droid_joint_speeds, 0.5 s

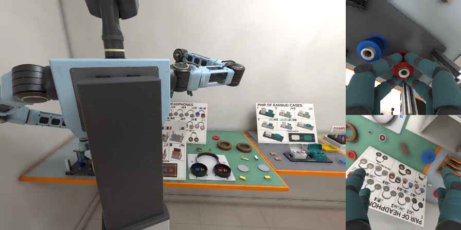R joints 109 94 -90 129 -79 105 127, 332 -360 380, 0 0 -100, 0 100 0, 112, tips 19 -66 131, 19 66 131, -19 66 131, -19 -66 131. L joints 59 52 -104 115 -124 63 -9, 328 174 48, -2 -5 -100, 16 -99 4, 3, tips 19 9 130, 19 -10 130, -19 -9 129, -19 9 130. Torso joints 846. Base. Camera -522 27 590, 87 -35 -35, -37 -93 0

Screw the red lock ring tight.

[0.00, 0.00, 0.00, 0.00, 0.00, 0.00, 0.00, 0.00, 0.000, 0.000, 0.000, 0.000, 0.000, 0.000, 0.000, 0.000, 0.000, 0.000, 0.000, 0.000, 0.25, -0.06, -0.29, 0.00, 0.07, -0.13, -1.89, 1.00, 0.000, 0.000, 0.000, 0.000, 0.000, 0.000, 0.000, 0.000, 0.000, 0.000, 0.000, 0.000, 0.001, 0.000, 0.000, 0.000]
